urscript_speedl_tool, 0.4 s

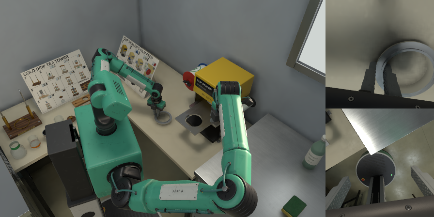R 226 878 740, 0 100 0, 35 0 -94, 110. L -48 1376 1300, -1 100 -1, 89 1 -46, 14. Base. Camera 2152, 0 71 70, 100 0 0

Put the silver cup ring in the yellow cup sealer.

speedl(in_tool([0.001, 0.000, 0.000, 0.00, 0.00, 0.00]), a=5) # right
rq_move(0) # right
speedl(in_tool([-0.001, -0.001, -0.093, 0.00, 0.00, 0.00]), a=5) # left
rq_move(255) # left
set_base([0.000, 0.000, 0.000])
